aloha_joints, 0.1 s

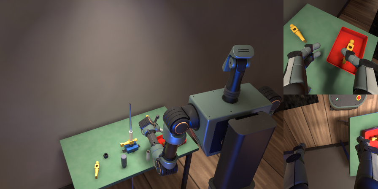R joints 0 -9 114 -10 -114 -94, 401 -202 154, 0 0 -100, 0 100 0, 126, tips 0 -75 146, 12 74 147, -12 74 147. L joints -3 4 99 39 -72 32, 489 134 110, 38 -54 -75, -82 -58 0, 53, tips 0 36 145, 12 -34 147, -12 -34 146. Torso joints 735. Base. Camera -681 652 1422, 74 -25 -62, -32 -95 0
[-0.061, 0.075, 1.732, 0.677, -1.250, 0.556, 0.42, 0.000, 0.036, 0.145, 0.012, -0.034, 0.147, -0.012, -0.034, 0.146, -0.002, -0.164, 1.993, -0.179, -1.986, -1.644, 1.00, 0.000, -0.075, 0.146, 0.012, 0.074, 0.147, -0.012, 0.074, 0.147, 0.735, 0.000, 0.000, 0.000]

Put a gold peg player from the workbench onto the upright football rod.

[-0.038, 0.057, 1.729, 0.591, -1.185, 0.705, 0.42, 0.000, 0.036, 0.145, 0.012, -0.034, 0.147, -0.012, -0.034, 0.146, -0.002, -0.164, 1.993, -0.179, -1.986, -1.644, 1.00, 0.000, -0.075, 0.146, 0.012, 0.074, 0.147, -0.012, 0.074, 0.147, 0.735, 0.000, 0.000, 0.000]
